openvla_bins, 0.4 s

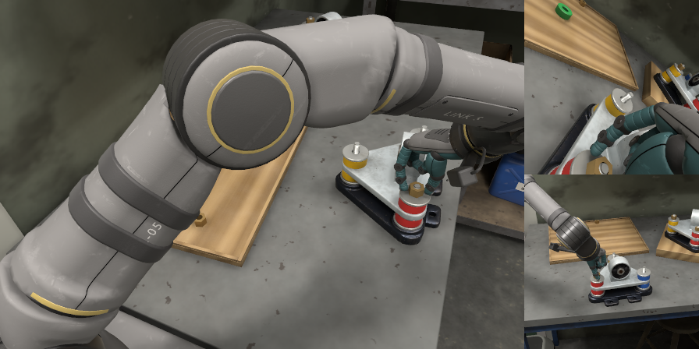R 222 16 588, 6 74 67, -47 -57 67, 4, tips 1 28 105, 26 51 105, 5 38 59. Base. Camera 516, -6 -74 -67

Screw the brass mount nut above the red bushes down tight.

128 128 128 128 128 128 1 136 133 127 124 122 126 128 128 128 128 128 128
